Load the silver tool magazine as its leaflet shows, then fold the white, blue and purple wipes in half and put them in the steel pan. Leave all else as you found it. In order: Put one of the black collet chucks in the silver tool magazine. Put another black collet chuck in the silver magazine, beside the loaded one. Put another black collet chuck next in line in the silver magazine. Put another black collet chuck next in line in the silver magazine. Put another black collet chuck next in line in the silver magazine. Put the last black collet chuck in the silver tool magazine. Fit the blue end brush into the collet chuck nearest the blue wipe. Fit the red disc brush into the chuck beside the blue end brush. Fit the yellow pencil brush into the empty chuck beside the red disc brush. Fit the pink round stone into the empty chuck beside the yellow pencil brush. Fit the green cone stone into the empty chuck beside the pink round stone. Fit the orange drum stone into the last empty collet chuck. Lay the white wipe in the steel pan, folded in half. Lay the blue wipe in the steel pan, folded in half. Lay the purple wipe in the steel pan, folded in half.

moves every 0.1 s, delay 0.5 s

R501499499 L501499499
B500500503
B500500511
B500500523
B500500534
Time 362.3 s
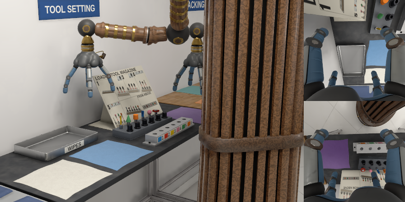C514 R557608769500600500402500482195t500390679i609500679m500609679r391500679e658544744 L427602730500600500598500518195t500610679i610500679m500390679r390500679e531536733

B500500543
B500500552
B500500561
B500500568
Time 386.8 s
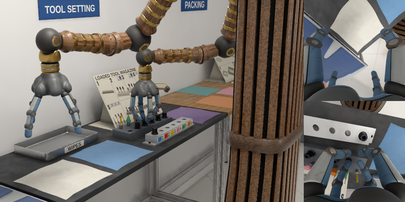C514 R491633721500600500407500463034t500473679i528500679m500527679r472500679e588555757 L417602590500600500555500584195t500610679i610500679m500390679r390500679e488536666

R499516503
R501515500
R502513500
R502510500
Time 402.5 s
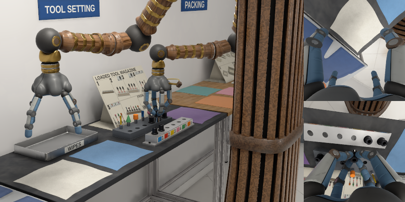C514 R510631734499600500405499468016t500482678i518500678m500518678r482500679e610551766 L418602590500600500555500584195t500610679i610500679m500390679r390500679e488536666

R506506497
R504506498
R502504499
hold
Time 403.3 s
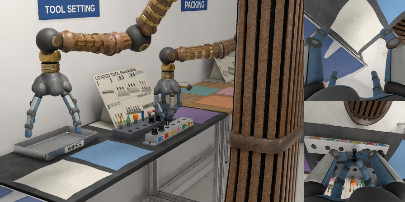C514 R519634729500600500405500468016t500482678i518500678m500518678r482500679e616549768 L418602590500600500555500584195t500610679i610500679m500390679r390500679e488536666

R501502500
R501503500
R500504499
R500504499
R501504500
R502504500
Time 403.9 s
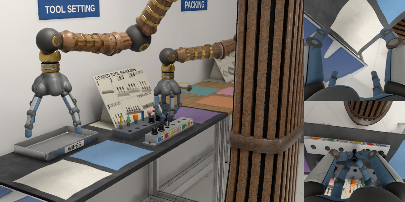C514 R519634730500600500405500468016t500482678i518500678m500518678r482500679e615549768 L418602590500600500555500584195t500610679i610500679m500390679r390500679e488536666

R501504499e500503496
R501504499
R501504499
R501504500
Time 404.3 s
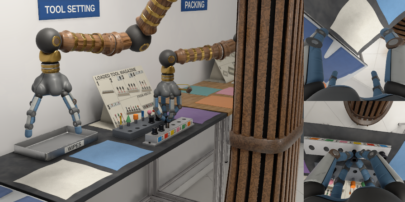C514 R519637730500600500405500468016t500482678i518500678m500518678r482500679e615549767 L418602590500600500555500584195t500610679i610500679m500390679r390500679e488536666

R501504499
R501504499
R501504500
R501504500
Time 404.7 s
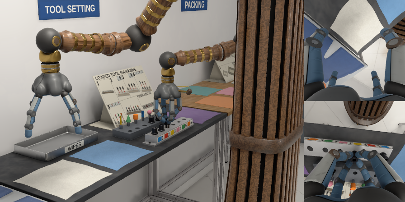C514 R519639730500600500405500468016t500482678i518500678m500518678r482500679e615550766 L418602590500600500555500584195t500610679i610500679m500390679r390500679e488536666

R501504499
R501503500
hold
hold
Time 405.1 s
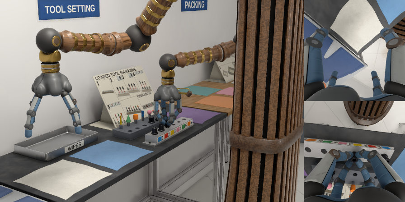C514 R519641730500600500405500468016t500482678i518500678m500518678r482500679e615550766 L418602590500600500555500584195t500610679i610500679m500390679r390500679e488536666

R501499500i463502473m497465474r537498474
hold
hold
hold
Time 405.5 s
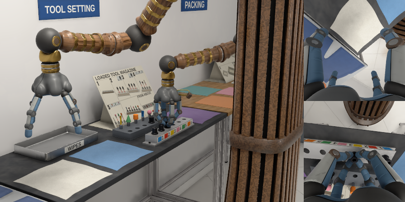C514 R519643730500600500405500468016t500482678i518500678m500518678r482500678e615550766 L418601590500600500555500584195t500610679i610500679m500390679r390500679e488536666

hold
hold
hold
hold
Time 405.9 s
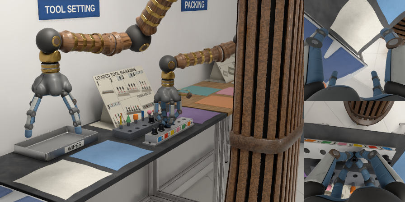C514 R519643730500600500405500468016t500482678i518501678m500518678r482500679e615550766 L418602590500600500555500584195t500610679i610500679m500390679r390500679e488536666

Rt500517490i473501482m499474483r527498483
Rt500505498i491500496m500492496r508500496
Rt500499500i501500500m500501500r499500500
Rt500499500i501500500m500501500r499500500
Rt500498499i501500499m500501499r499500499
Rt500498499i502500499m500501499r498500499
Rt500494500i506500500m500505500r494500500
Ri507500500m500506500r494500500
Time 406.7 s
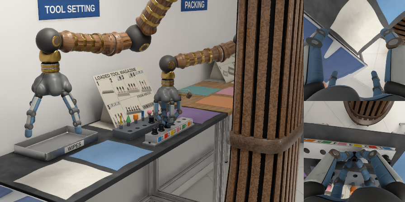C514 R519643730500600500405500468020t500480679i519500679m500520679r480500679e615550766 L418602590500600500555500584195t500610679i610500679m500390679r390500679e488536666

Rm500505501
Ri502500500r498500500
hold
hold
R501498499
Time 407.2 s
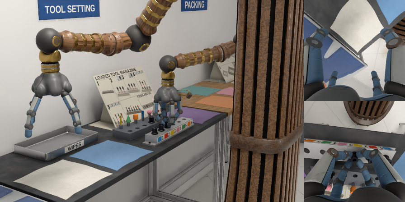C514 R519643730500600500405500468025t500477678i522500678m500522678r477500678e615550766 L418602590500600500555500584195t500610679i610500679m500390679r390500679e488536666

R501495500
R501491500
R501487500
R501484500
R500483501
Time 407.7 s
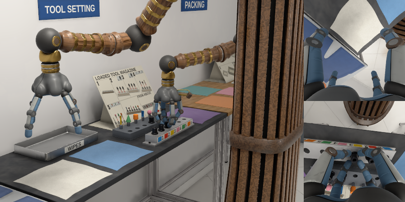C514 R519642730500600500405500468033t500474678i527500679m500527679r473500679e615550766 L418602590500600500555500584195t500610679i610500679m500390679r390500679e488536666

R496486505
R491489511500499500500
R487494515500498500500
R486498518500498500500e490501500
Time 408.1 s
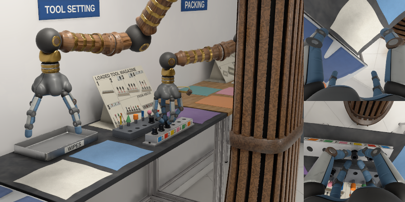C514 R519637730500600500405500468033t500474678i527500679m500527679r473500679e615549767 L418602590500600500555500584195t500610679i610500679m500390679r390500679e488536666

R485500519501498500500e489501499
R485500519
R485499518500498501500
R484499519500498501500
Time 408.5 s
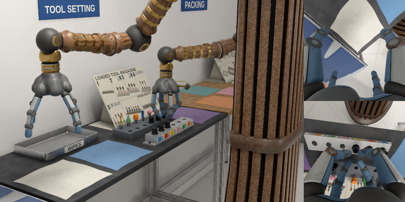C514 R516633733500600500405500467033t500474678i527500679m500527679r473500679e614549768 L418602590500600500555500584195t500610679i610500679m500390679r390500679e488536666

R485499519500498500500
R486500518
R487504516501499501500
R490508513
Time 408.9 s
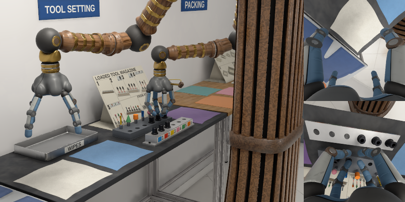C514 R509633742500600500406500465033t500474678i527500679m500527679r473500679e610549769 L418602590500600500555500584195t500610679i610500679m500390679r390500679e488536666

R495513507
R499516502
R501515499
R501513499
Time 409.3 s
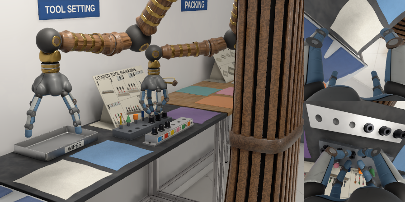C514 R502634751501600500407501462033t500474678i527500679m500527679r473500679e603548771 L418602590500600500555500584195t500610679i610500679m500390679r390500679e488536666

R501510499
R501507500
R501503500
hold
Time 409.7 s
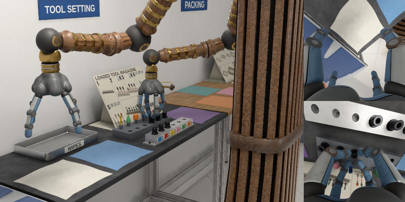C514 R500639753500600500408500462033t500474678i527500679m500527679r473500679e601548771 L418602590500600500555500584195t500610679i610500679m500390679r390500679e488536666

hold
Rt500502500i498500500m500497500r502500500
Rt500504500i496500500m500495500r504500500
Ri496500500r504500500
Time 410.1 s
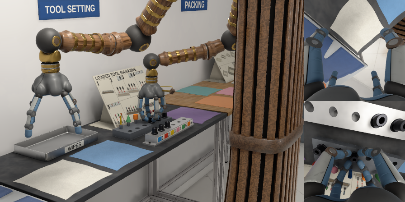C514 R500644753500600500408500462033t500474678i527500679m500527679r473500679e601549769 L418602590500600500555500584195t500610679i610500679m500390679r390500679e488536666

Rt500504500i495500500m500495500r505500500
Rt500504500i495500500m500495500r505500500
Rt500504500i495500500m500495500r505500500
Rt500504500i495500500m500499499r502500500
Rt500504498i493500496m500492496r507500496
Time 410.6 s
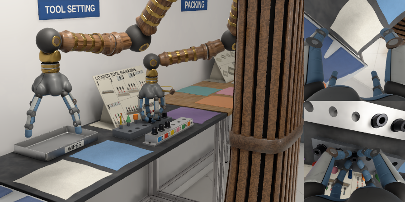C514 R500644753500600500408500462028t500476678i524500679m500524679r475500679e601549769 L418602590500600500555500584195t500610679i610500679m500390679r390500679e488536666

Rt500514492i479500487m500477487r522500487
Rt500522485i467500476m500465476r534500476
Rt500524483i465500474m500463473r537500473
Ri466500475r536500474
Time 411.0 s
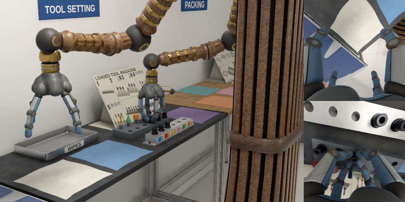C514 R500644753500600500408500462021t500480679i520500680m500521680r479500680e601549769 L418602590500600500555500584195t500610679i610500679m500390679r390500679e488536666

Rt500523485m498464474
Rr535499475
hold
hold
R501496499
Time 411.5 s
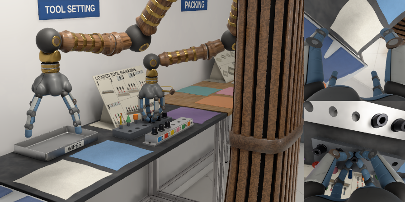C514 R500644753500600500408500462016t500482677i518500678m502519678r481501678e601549769 L418602590500600500555500584195t500610679i610500679m500390679r390500679e488536666

R501493499i466501475m496464473
R501490500
R501488500
R501485500
R501483500
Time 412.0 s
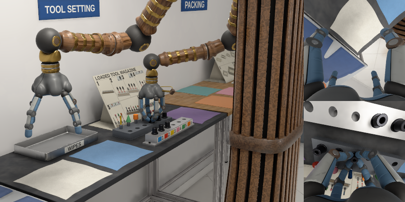C514 R500644753500600500408500462016t500482677i518500678m502519678r481501678e601549769 L418602590500600500555500584195t500610679i610500679m500390679r390500679e488536666

R503482499
R505482498
R510487495
R516492493
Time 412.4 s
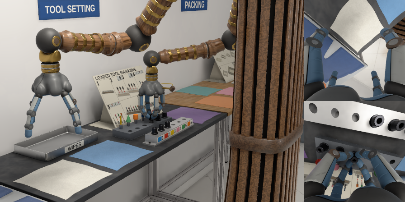C514 R500638753500600500408500462016t500482677i518500678m501518678r481501678e602548771 L418602590500600500555500584195t500610679i610500679m500390679r390500679e488536666

R520496492i466502475m496464474r535498475
R521498491
R521499490
R521499491
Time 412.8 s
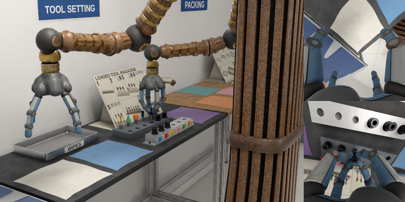C514 R502632752500600500408500462016t500482677i518500678m501518678r481501678e604547772 L418602590500600500555500584195t500610679i610500679m500390679r390500679e488536666

R521499491
R521499491
R519499491
R518500492
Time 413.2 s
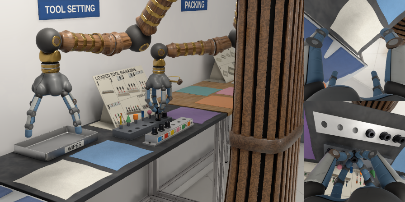C514 R511631748499600501407500462016t500482677i518500678m501518678r481500678e612546773 L418601590500600500555500584195t500610679i610500679m500390679r390500679e488536666

R517500493
R516500494e510499499
R512503494
R508506496i466502476m495464474
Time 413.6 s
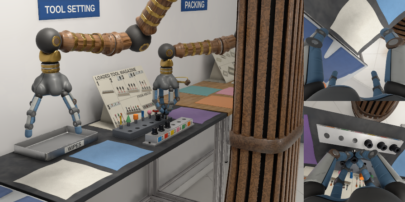C514 R520631745499600501408500462016t500482677i518500677m501518678r481500678e619545774 L418601590500600500555500584195t500610679i610500679m500390679r390500679e488536666

R505506497
R502505499
R501503499
hold
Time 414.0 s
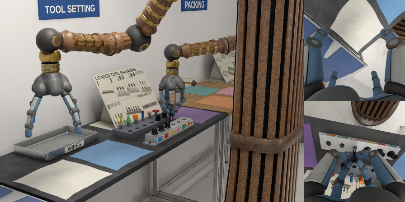C514 R526631742499600501408500462016t500482677i518500677m501518678r481500678e623544774 L418602590500600500555500584195t500610679i610500679m500390679r390500679e488536666

R501499499
hold
hold
R500501499
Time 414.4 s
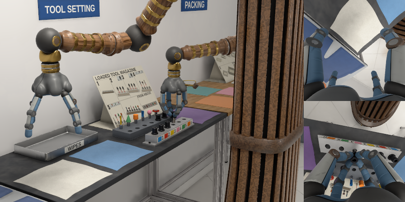C514 R527634742500600500408500462016t500482677i518500678m500518678r481500678e624544773 L418601590500600500555500584195t500610679i610500679m500390679r390500679e488536666

R499503498
R500504498
R501504499
R501504500
R500504500
R501504499
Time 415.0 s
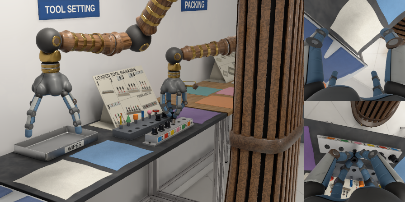C514 R527635741500600500408500462016t500482677i518500678m500518678r481500678e624544773 L418601590500600500555500584195t500610679i610500679m500390679r390500679e488536666

R501504499
R501504499
R501504499
R501504500
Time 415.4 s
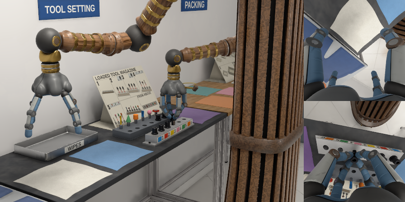C514 R527638741500600500408500462016t500482677i518500678m500518678r481500678e623545773 L418601590500600500555500584195t500610679i610500679m500390679r390500679e488536666

R500504500
R500504500
R501503499
R501503499
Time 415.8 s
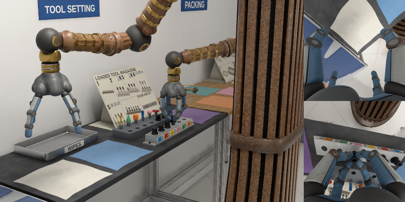C514 R527640741500600500408500462016t500482677i518500678m500518678r481500678e623545772 L418601590500600500555500584195t500610679i610500679m500390679r390500679e488536666

R501504500
hold
hold
hold
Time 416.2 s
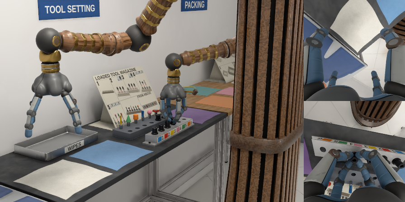C514 R527642741500600500408500462016t500482677i518500678m500518678r481500678e623545772 L418601590500600500555500584195t500610679i610500679m500390679r390500679e488536666

R501499500
hold
hold
hold
R501499499
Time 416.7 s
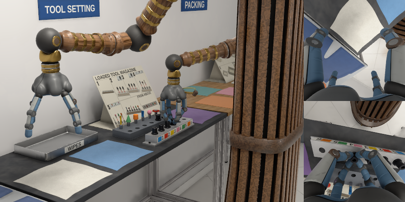C514 R527643741500600500408500462016t500482677i518500678m500518678r481500678e623545772 L418602590500600500555500584195t500610679i610500679m500390679r390500679e488536666

hold
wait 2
Rt500516490i476502484m497473483r526499483
Rt500505497i492501496m499492496r508500496
Rt500499500i501500500m500501500r499500500
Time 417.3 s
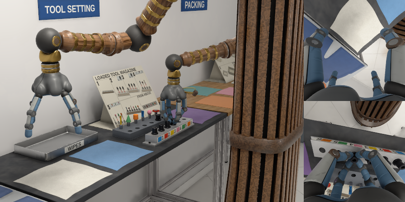C514 R527643741500600500408500462016t500482677i518500678m500518678r481500678e623545772 L418601590500600500555500584195t500610679i610500679m500390679r390500679e488536666

Rt500499500i501500500m500501500r499500500
Rt500499500i501500500m500501500r499500500
Rt500498499i502500499m500502499r499500499
Rt500497499i503500499m499503499r497500499
Ri503500499m499504499r497500499
Ri503500500r497500500
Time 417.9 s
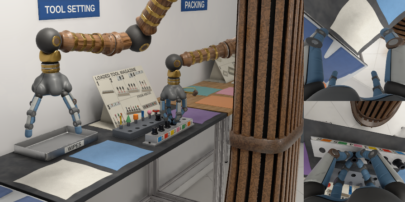C514 R527643741500600500408500462020t500480678i519500678m500520679r479500679e623545772 L418601590500600500555500584195t500610679i610500679m500390679r390500679e488536666

Rt500499501i503500501m500503501r498500501
Rt500498501
Rt500498501i502500501r499500501
hold
Rt500499501
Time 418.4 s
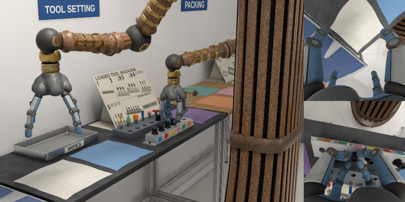C514 R527643741500600500408500462028t500476677i523500677m500525678r476500678e623545772 L418602590500600500555500584195t500610679i610500679m500390679r390500679e488536666

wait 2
R501498500
R501495500
R501491499
R501487499
R500484500
R499483501
R496485505
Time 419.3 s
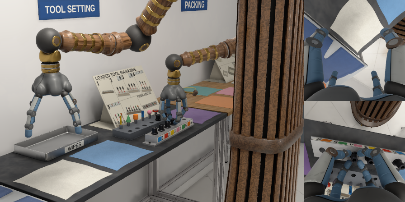C514 R527643741500600500408500462032t500474679i525500678m500526679r474500679e623545772 L418602590500600500555500584195t500610679i610500679m500390679r390500679e488536666

R492488510
R488493515
R486498518
R485500518e489502500
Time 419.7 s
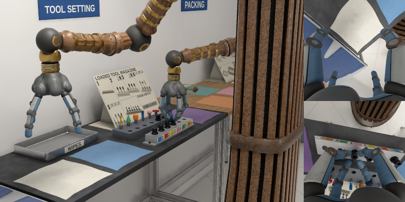C514 R527637741500600500408500462032t500474679i525500678m500526679r474500679e623544774 L418601590500600500555500584195t500610679i610500679m500390679r390500679e488536666

R485500519e489502500
R485499519e488501501
R485499519
R486499518
